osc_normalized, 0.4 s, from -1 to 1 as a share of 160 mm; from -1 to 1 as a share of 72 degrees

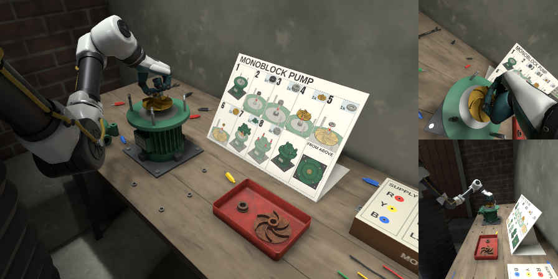R 499 -378 199, 1 0 -100, 53 -85 0, 0, tips 21 42 103, 19 55 107, 7 44 68, -10 41 60, -21 40 55. Base. Camera -315 -439 592, 82 -9 -57, -12 -99 -1

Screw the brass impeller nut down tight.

[-0.003, -0.002, 0.001, 0.000, 0.000, 0.000, 0.73, -0.004, -0.029, 0.002, 0.000, 0.013, 0.006, 0.000, -0.010, 0.016, -0.002, 0.004, 0.007, 0.000, 0.000, 0.000, 0.000, 0.000, 0.000]
